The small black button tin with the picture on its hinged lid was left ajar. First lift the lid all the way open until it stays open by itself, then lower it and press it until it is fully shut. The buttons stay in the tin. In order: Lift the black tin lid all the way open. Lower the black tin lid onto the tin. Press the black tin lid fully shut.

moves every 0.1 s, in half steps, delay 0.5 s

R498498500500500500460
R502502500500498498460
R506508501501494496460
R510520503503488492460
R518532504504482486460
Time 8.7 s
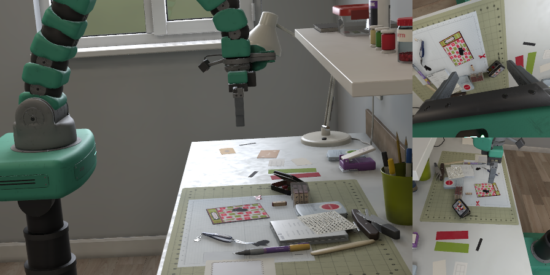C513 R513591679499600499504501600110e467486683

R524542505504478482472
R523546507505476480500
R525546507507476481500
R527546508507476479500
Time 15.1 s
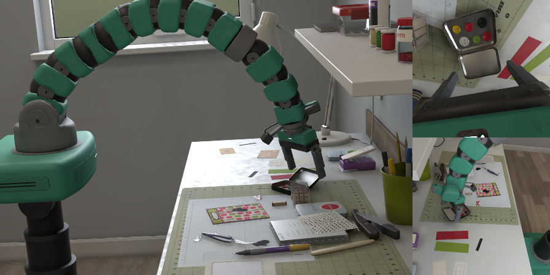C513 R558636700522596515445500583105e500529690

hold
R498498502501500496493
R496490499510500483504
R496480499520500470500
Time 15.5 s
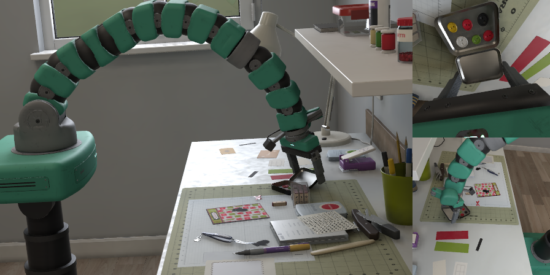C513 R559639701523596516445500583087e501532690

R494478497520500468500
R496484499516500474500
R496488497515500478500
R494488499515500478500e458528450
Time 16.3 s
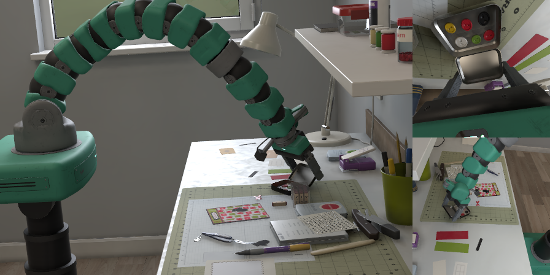C513 R558635700549581533444500583087e488535674

R492492497515498480500e477532463
R495494495511498481500e486524468
R495496495510500485500
R498498498507500491500e496514485
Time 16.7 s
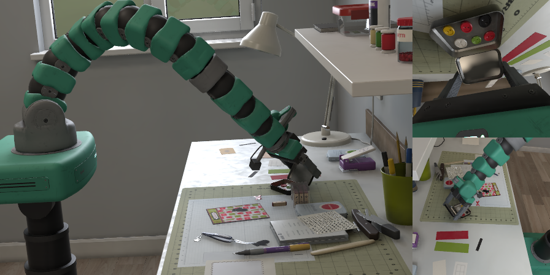C513 R557633700560570539445500583087e478542664

R500500498502500498514
hold
hold
hold
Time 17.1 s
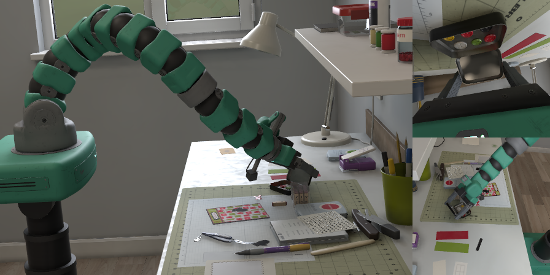C513 R556632699569557546444500583087e473549657

R498496500498500502500
R498496500493500509500
R498496500487500519500
R498498498485500522500
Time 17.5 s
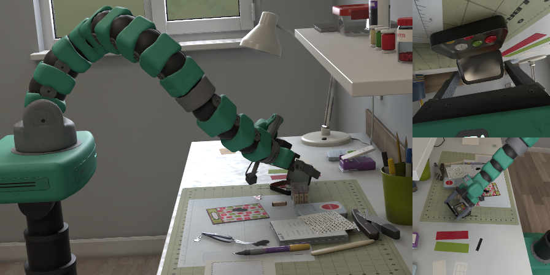C513 R556633699569556546444500583101e474549657

R498496498485500522500e545442538
R498496498485500520500
R498498500487500519500
R498498500490500517500
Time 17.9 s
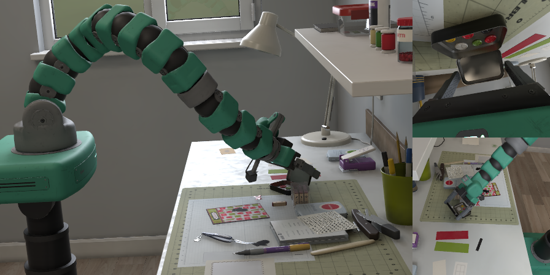C513 R556633699565563543445500583101e477543659

R500496498490500517500e528470548
R500496498488500517500
R500496498488500515500
R498494498490500515500
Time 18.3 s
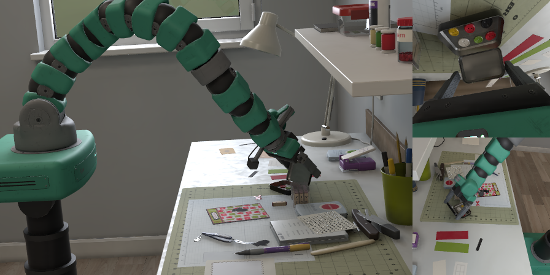C513 R556633699554576536444500583101e487532668

R498496500490500517500
R498498500487500520500
R498498500487500522500
R498498500487500520500
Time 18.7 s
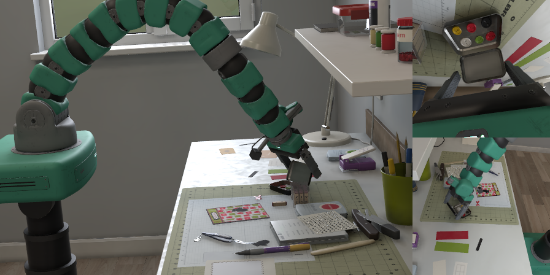C513 R555633698543585529444500583101e492526680

R500498500490502515500e515508510
R498498500494502511481
R500498500497500506500
hold
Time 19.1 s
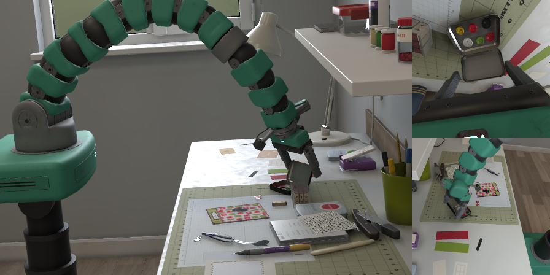C513 R555633698529594520444500583101e495526691

R498498500
R496496499503500496500
R494494499510500485493
R492490497517500476504
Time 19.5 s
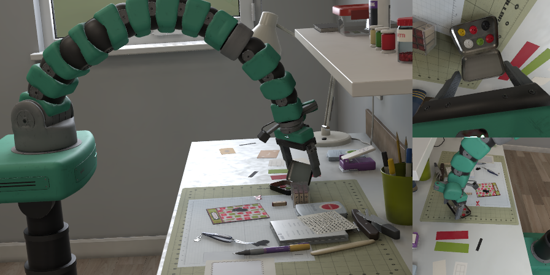C513 R555633698521597514444500583087e497528693

R491488493518500474500e478486465
R491490495513500478500e480494467
R493492493513502480500e482498453
R491496495513500480500e484508439
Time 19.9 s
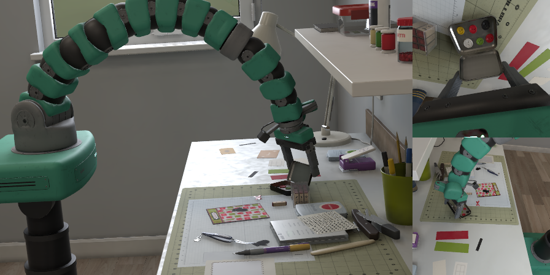C513 R554633698528594519444500583087e496526691

R490496497513498480500
R490496499513498481500
R492498497513500481500
R492500499512500483500
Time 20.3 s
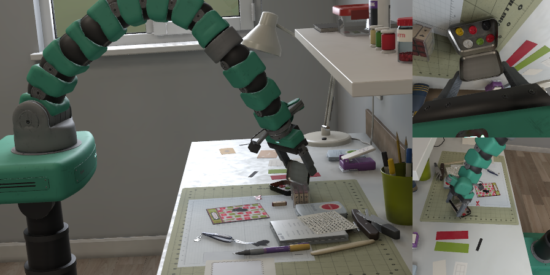C513 R553631697543586528445500583087e491524682

R492500499512498483500
R492500497512498483500
R492500497512500485500
R492502497512500487500
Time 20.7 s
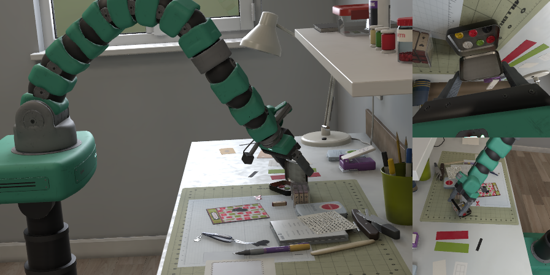C513 R551631696555575536445500583087e484529665

R494502497510500489500
R496504499505498495500e509508491
R498504500502498500514
hold
